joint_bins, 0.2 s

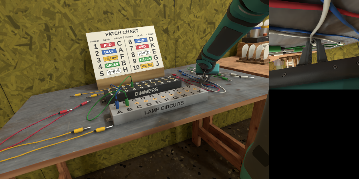R joints 39 -7 129 -58 17 69, 512 -438 17, 41 -65 -64, 85 53 0, 12. Camera 4 355 312, 81 -46 -36, -53 -84 -11

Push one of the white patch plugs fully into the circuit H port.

130 126 121 176 136 80 0
